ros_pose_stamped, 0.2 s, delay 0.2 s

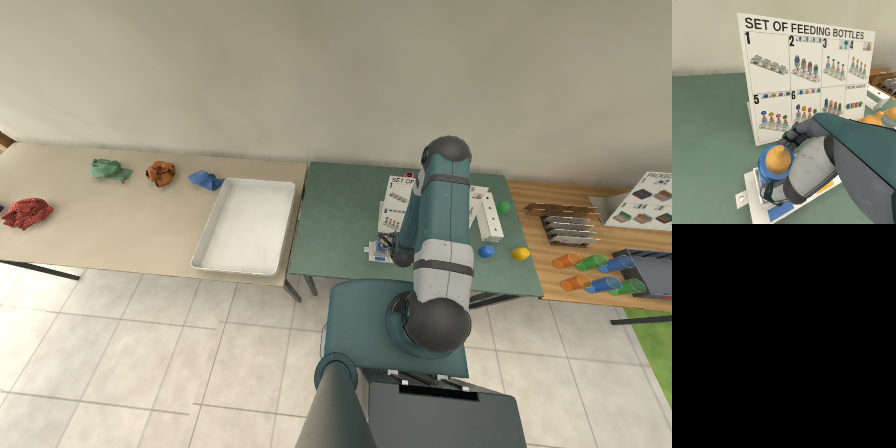R 415 -2 127, 23 45 -86, 69 -70 -18, 57, tips 15 11 124, 24 83 126, 7 84 125. Base. Camera 4 179 1037, 46 4 -88, 9 -100 0
pose: {position: {x: 0.4145, y: -0.0025, z: 0.1268}, orientation: {x: -0.902, y: -0.344, z: -0.194, w: 0.174}}
gripper: {position: 0.0571}
thumb: {thumb_x: 0.0148, thumb_y: 0.0115, thumb_z: 0.1243}
index: {index_x: 0.0242, index_y: 0.0830, index_z: 0.1257}
middle: {middle_x: 0.0068, middle_y: 0.0840, middle_z: 0.1253}
base: {forward: 0.0000, left: 0.0000, turn_left: 0.000}

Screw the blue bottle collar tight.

pose: {position: {x: 0.4166, y: -0.0011, z: 0.1282}, orientation: {x: -0.867, y: -0.470, z: -0.084, w: 0.143}}
gripper: {position: 0.0590}
thumb: {thumb_x: 0.0143, thumb_y: 0.0103, thumb_z: 0.1243}
index: {index_x: 0.0242, index_y: 0.0837, index_z: 0.1257}
middle: {middle_x: 0.0068, middle_y: 0.0836, middle_z: 0.1253}
base: {forward: -0.0001, left: 0.0000, turn_left: 0.000}
